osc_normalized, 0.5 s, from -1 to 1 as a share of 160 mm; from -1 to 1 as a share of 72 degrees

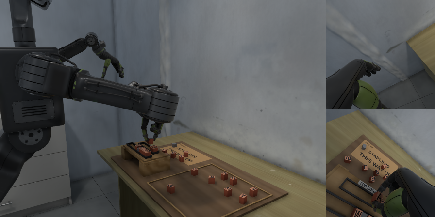R 444 -50 123, -11 0 -99, 99 -1 -11, 9, tips 15 30 124, 16 61 125, 6 45 62, -10 43 56, -22 42 51. L 462 420 354, -1 0 -100, -100 -9 1, 96, tips 15 12 123, 21 -106 124, 4 -106 125, -13 -107 122, -28 -104 102. Base. Camera -33 -952 462, 50 84 -20, 86 -52 -1

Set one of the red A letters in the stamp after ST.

[-0.009, -0.011, -0.103, -0.001, 0.000, 0.006, 1.00, 0.000, 0.000, 0.000, 0.000, 0.000, 0.000, 0.000, 0.000, 0.000, 0.000, 0.000, 0.000, 0.000, 0.000, 0.000, 0.000, 0.000, 0.000, 0.000, 0.000, 0.000, -1.00, 0.000, 0.000, 0.000, 0.000, 0.000, 0.000, 0.000, 0.000, 0.000, 0.000, 0.000, 0.000, 0.000, 0.000, 0.000, 0.000, 0.000, 0.000]
